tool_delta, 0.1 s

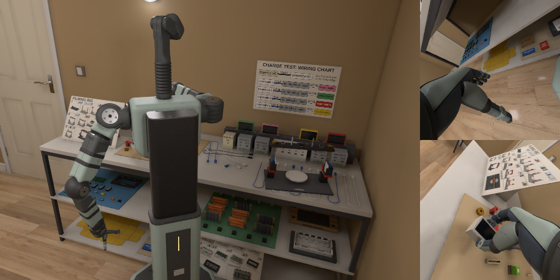R -420 764 1654, -1 100 0, -72 0 70, 37, tips 13 15 104, 19 64 106, 5 64 105, -8 34 49. L -497 1093 1173, 1 100 2, 33 1 -94, 81, tips 13 10 103, 18 -89 104, 3 -90 105, -11 -90 102. Base. Camera 1620, 1 40 92, 100 -3 0

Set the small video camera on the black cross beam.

R471461459500501520485t501519496i499490498m500490497r500501498 L500500500500500500500t500500500 B500500500
